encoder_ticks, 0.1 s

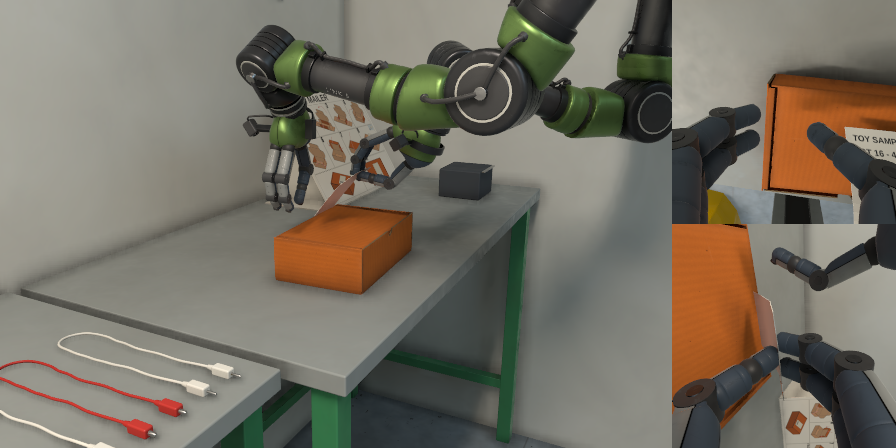R joints -36 -1 110 -12 -93 36, 536 -9 179, 87 -3 -50, 50 -2 87, 0, tips 0 -11 143, 12 1 145, -12 1 145. L joints -7 26 76 37 -96 101, 621 90 142, 1 4 -100, -3 -100 -4, 37, tips 0 27 146, 12 -27 147, -12 -27 147. Torso joints 710. Base. Camera 153 983 387, 38 -88 -28, -92 -40 -1
1635,2035,3302,1908,992,2459,0,0,-11,143,12,1,145,-12,1,145,1963,2348,2914,2474,957,3202,37,0,27,146,12,-27,147,-12,-27,147,710,0,0,2048

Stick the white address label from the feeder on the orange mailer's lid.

1649,2048,3271,1912,1012,2449,0,0,6,135,12,-12,137,-12,-13,138,1963,2348,2914,2474,958,3202,37,0,28,146,12,-27,147,-12,-27,146,710,0,0,2048
